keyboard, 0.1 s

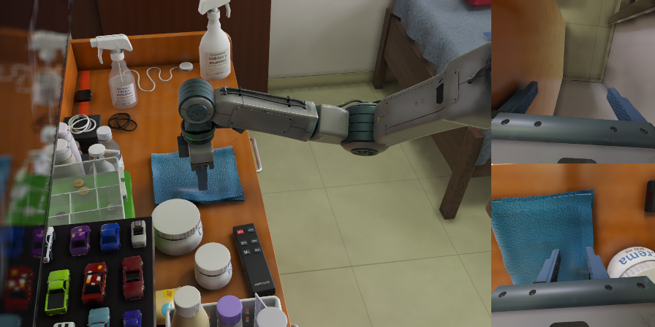R -92 856 879, 0 100 0, 17 0 -99, 40. L -40 881 123, 0 100 0, 14 0 -99, 110. Camera 1697, 0 68 73, 100 -1 0

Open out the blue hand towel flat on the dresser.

R> a1 r1
